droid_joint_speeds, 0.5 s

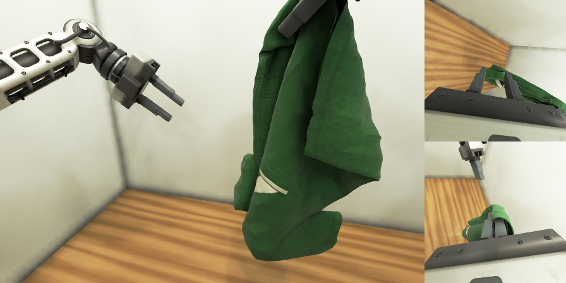R joints 143 32 -93 89 -65 66 -21, 447 -26 1360, 61 52 -60, 78 -23 58, 3. L joints 111 47 -83 68 -49 80 32, 547 195 1218, 24 -73 -64, -5 -67 74, 40. Torso joints 389. Base. Head 11 21. Camera 131 18 1303, 92 19 -35, 20 -98 0

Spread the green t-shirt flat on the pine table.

[0.07, -0.09, 0.02, -0.12, 0.06, 0.18, -0.05, 0.95, 0.00, 0.00, 0.00, 0.00, 0.00, 0.00, 0.00, 0.64, 0.000, 0.000, 0.000, 0.000, 0.00, 0.00]
